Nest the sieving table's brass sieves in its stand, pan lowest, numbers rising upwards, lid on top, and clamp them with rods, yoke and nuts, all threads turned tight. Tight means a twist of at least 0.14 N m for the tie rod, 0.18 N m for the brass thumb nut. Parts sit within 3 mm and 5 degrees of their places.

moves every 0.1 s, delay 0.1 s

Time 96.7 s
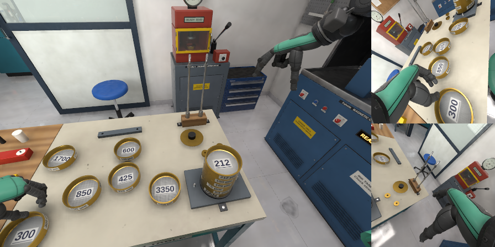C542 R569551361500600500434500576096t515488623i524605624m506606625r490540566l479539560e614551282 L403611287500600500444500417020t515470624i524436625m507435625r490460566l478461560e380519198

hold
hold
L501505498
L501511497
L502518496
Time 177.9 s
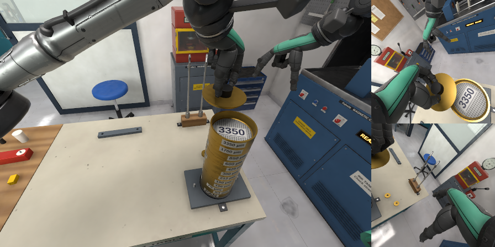C542 R569551361500600500434500576096t515488623i524605624m506606625r490540566l479539560e614551282 L526543329500600501444501417025t515477624i524435625m505440624r490457556l478458551e435526289

L511504470e506499501
L506509485
L502508496
L500505499i497512496m501507498
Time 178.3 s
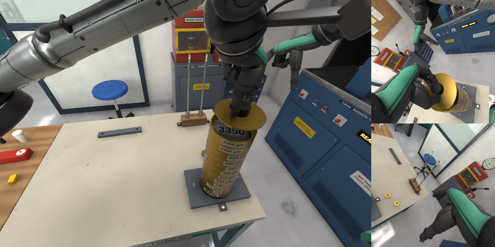C542 R569551361500600500434500576096t515488623i524605624m506606625r490540566l479539560e614551282 L531546316500600501444501417025t515477624i524435625m505440624r490457556l478458551e436526290

hold
hold
hold
hold
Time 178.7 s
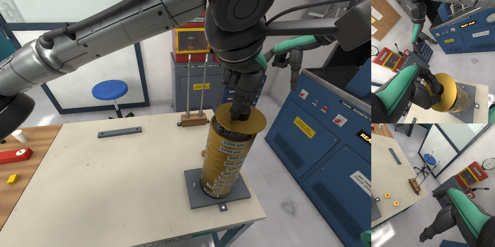C542 R569551361500600500434500576096t515488623i524605624m506606625r490540566l479539560e614551282 L531547316500600501443501418025t515477624i523435625m507440625r490457556l478458551e436527290

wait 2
L499500500501500499500
L498501500502500498500
L497502501504500497500
L497503501506500496500
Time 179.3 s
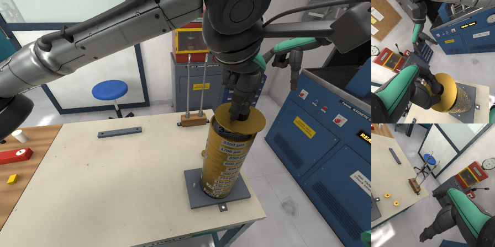C542 R569551361500600500434500576096t515488623i524605624m506606625r490540566l479539560e614551282 L531547316502600502443503418025t515477624i523435625m507440625r490457556l478458551e434528289

L497503501506500495500
L497504500505500496500
L498506500
L500506499501500499500
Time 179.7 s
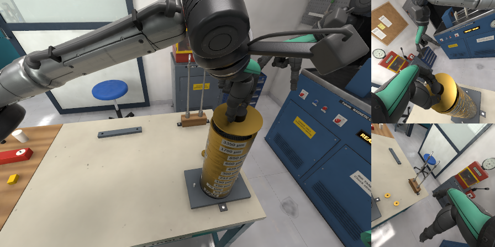C542 R569551361500600500434500576096t515488623i524605624m506606625r490540566l479539560e614551282 L530549317508599510444513418025t515477624i523435625m507440625r490457556l478458551e431530289

L499505498
L497503496
L498502498497500502500
L500503500495500503500
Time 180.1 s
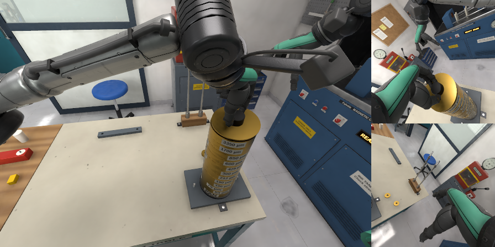C542 R569551361500600500434500576096t515488623i524605624m506606625r490540566l479539560e614551282 L529551316509599511444514418025t515477624i523435625m507440625r490457556l478458551e429532288

L503504502494500504500
L504504503495500504500
L503501502497500503500
hold
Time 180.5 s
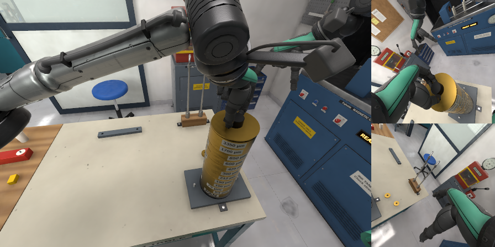C542 R569551361500600500434500576096t515488623i524605624m506606625r490540566l479539560e614551282 L530552317503600503444504417025t515477624i523435625m507440625r490457556l478458551e433531289

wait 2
L501501500t500490498i499506499m500503499
Lt500499500i500501500m500501500
Lt500501500i500499500m500499500
Lt500501500i500498500m500498500
Lt500501500i500497500m500497500
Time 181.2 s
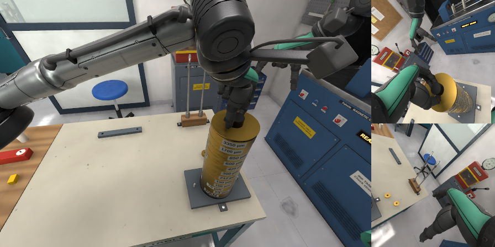C542 R569551361500600500434500576096t515488623i524605624m506606625r490540566l479539560e614551282 L530553317502600502444503417028t514480624i523434625m507439626r490457556l478458551e433531289

Lt501502500i500497500m500497500
Lt501506500i500492500m500489500r500502503l501502502
Li500491500m500488500r500503504l501503503
Lt500502500i500495500r500502506l500502505
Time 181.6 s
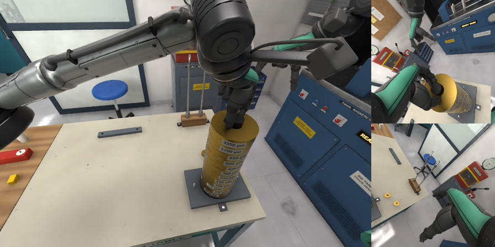C542 R569551361500600500434500576096t515488623i524605624m506606625r490540566l479539560e614551282 L530553317502600502444503417039t515484624i523428625m507431625r490459558l479460552e433531289

Lt500497500
Lt500496500r500501503
Lr500500502l501500502
Lr500500502
Lr500500502l501500502
Lr500500502l500500502
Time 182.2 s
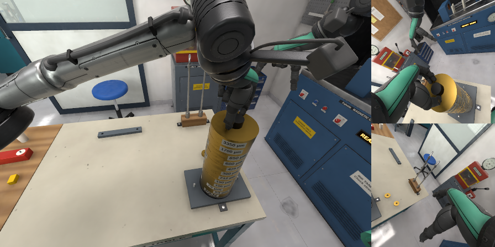C542 R569551361500600500434500576096t515488623i524605624m506606625r490540566l479539560e614551282 L530553317502600502444503417042t515481624i523425625m507425625r490460564l479461558e433531289

hold
hold
Lt500503500i500497500m500496500
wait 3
L500497500t500501500
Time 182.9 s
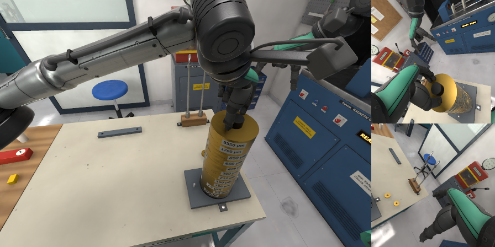C542 R569551361500600500434500576096t515488623i524605624m506606625r490540566l479539560e614551282 L530553317502600502444503417047t515484624i523422625m507421625r490460566l478461559e433531289

L500492499
L497485501t500494500i500505500m499505500
L493478504500499499500t500495500
L484481512499496498500t500495500m500505500
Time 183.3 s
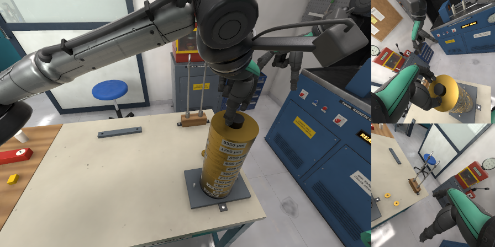C542 R569551361500600500434500576096t515488623i524605624m506606625r490540566l479539560e614551282 L529547318503600502444504417040t515481624i523426625m506425625r490460566l478461559e433528289

L471494521499493497500t500498500i501500500m500501500e478500494
L463508527499491496500t500492499i500503500m500504499r500499499l501500499
L460518528499490496500t500499500i500500501m500501500r500499500l501500500
L461524529499489495500t500493499i500504500m500505499r500500499l500500499
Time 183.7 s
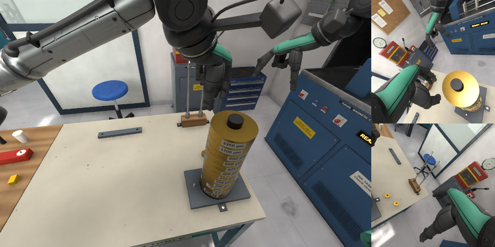C542 R569551362500600500434500576096t515488623i524605624m506606625r490540566l479539560e614551282 L515549328508600501455505411032t515475624i524428625m506429625r490459566l479461559e422532286

L461527529499488495500t500502500i500501500m500500501r500500501l500500501
L461528529498488496500
L461527529498489496500m500498500
L461527529499489495500
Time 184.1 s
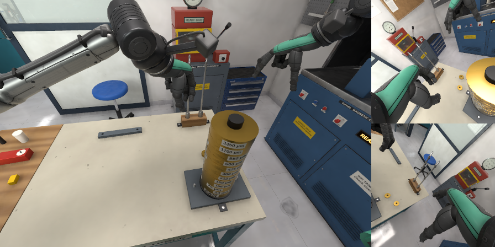C542 R569551362500600500434500576096t515488623i524605624m506606625r490540566l479539560e614551282 L501559339514599501469505405032t515476624i524429625m506429626r490460566l479461560e413539282

L460527529499489495500e480514485
L460527529499489496500e483511486
L460527529499489496500
L461527529499489495500
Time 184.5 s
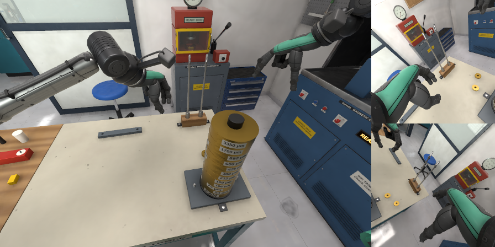C542 R569551361500600500434500576096t515488623i524605624m506606625r490540566l479539560e614551282 L484571351520598502485505401034t515477624i524429625m506428625r490460567l479461560e405545275

L461527529499488495500
L460527529499488496500
L461527528499489496500
L461527528500489495500
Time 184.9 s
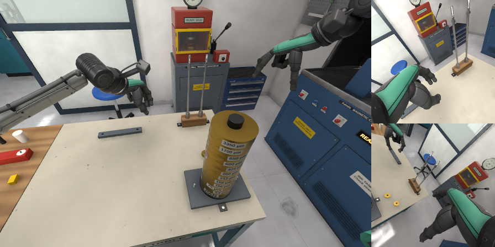C542 R569551362500600500434500576096t515488623i524605624m506606625r490540566l479539560e614551282 L465584364527596504503503400034t515477624i524429625m506428625r490460567l479461560e402552271

L461526528500489495500
L464524526499490496500e502504501
L470521522499491497500
L477516517500493498500
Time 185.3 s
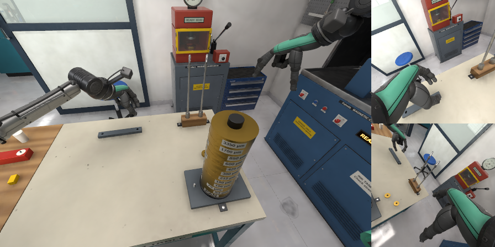C542 R569551361500600500434500576096t515488623i524605624m506606625r490540566l479539560e614551282 L452594374532594506516501401034t515477624i524429625m506428625r490460567l479461560e402554270

L485510511500495499500
L493505505
L497501501
L499500500
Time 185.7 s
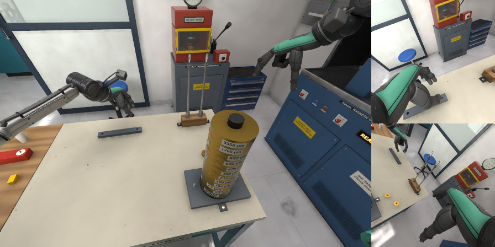C542 R569551361500600500434500576096t515488623i524605624m506606625r490540566l479539560e614551282 L446598378533594508522500402034t515477624i524429625m506428625r490460567l479461560e404555271

hold
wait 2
B499498500
B498491500
B495480500
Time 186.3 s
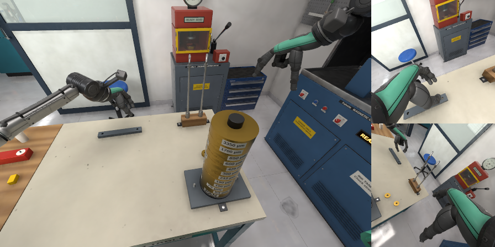C542 R570551361500600500434500576096t515488623i524605624m506606625r490540566l479539560e615551282 L446598378533594508522500402034t515477624i524429625m506428625r490460567l479461560e404555271

L503498500500500500500 B492470500
B489462499
B488457499
B487455499
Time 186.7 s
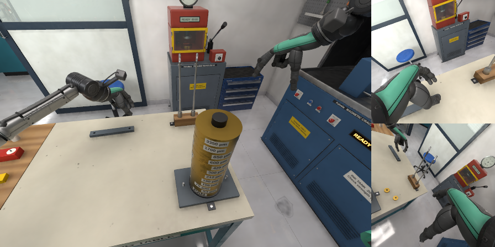C542 R569551361500600500434500575096t515488623i524605624m506606625r490540566l479539560e615551282 L446598378534594508522500402034t515477624i524429625m506428625r490460567l479461560e404555271

B488455500
B488457500
B490462500
B492470499
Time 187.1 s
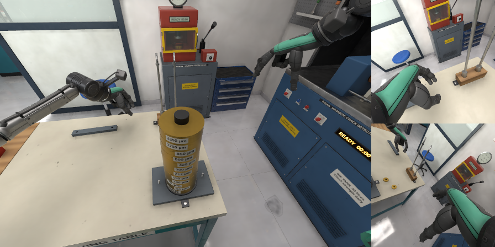C542 R569551361500600500434500576096t515488623i524605624m506606625r490540566l479539560e616551282 L446597378533594508522500402034t515477624i524429625m506428625r490460567l479461560e405555271

B494479499
B496489500
hold
hold
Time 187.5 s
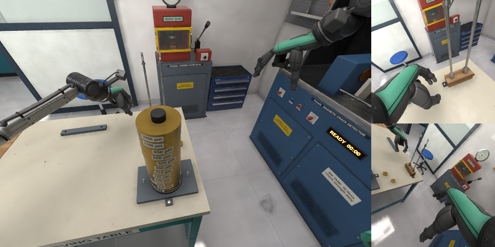C542 R569551361499600500434500576096t515488623i524605624m506606625r490540566l479539560e613551282 L446597378533594508522500402034t515477624i524429625m506428625r490460567l479461560e403555271

hold
hold
hold
hold
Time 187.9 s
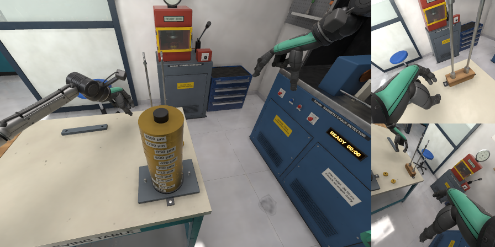C542 R569551361500600500434500575096t515488623i524605624m506606625r490540566l479539560e615551282 L446597378533594508522500403034t515477624i524429625m506428625r490460567l479461560e404555271

hold
hold
R499500500 L500501500e502506500
R500504500e497508503 L501504500e510527499
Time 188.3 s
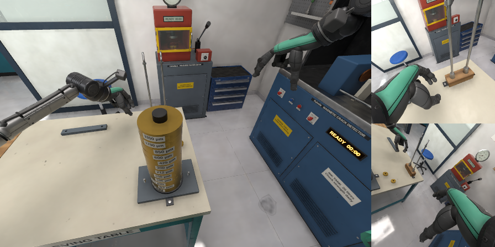C542 R569551361500600500434500576096t515488623i524605624m506606625r490540566l479539560e614551282 L446597378533594508522500403034t515477624i524429625m506428625r490460567l479461560e404555271

R500508500e495515505 L501508500e519546498
R500507500e495515505 L500508500e525548498
Re496508504 L498502500e522533498
Le512514499
